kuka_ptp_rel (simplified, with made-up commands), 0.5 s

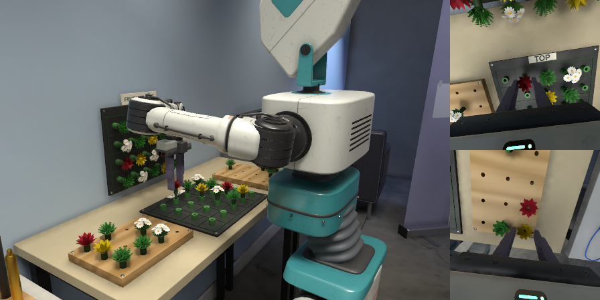R joints 78 83 -77 115 89 -91 27, 373 -403 69, 0 0 -100, 10 -100 0, 50. L joints 98 19 -100 80 99 -84 66, 513 75 78, 0 0 -100, 10 -100 0, 37. Torso joints 364. Base. Camera -281 837 489, 58 -77 -25, -80 -60 0

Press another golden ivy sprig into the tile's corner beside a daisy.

R: PTP_REL {A1 -1.43, A2 -0.49, A3 -0.83, A4 -0.59, A5 -1.10, A6 1.67, A7 -0.10}
R: GRIP(44.0)
L: PTP_REL {A1 -2.40, A2 -0.27, A3 -0.77, A4 -0.53, A5 -1.81, A6 1.83, A7 -0.09}
L: GRIP(34.7)
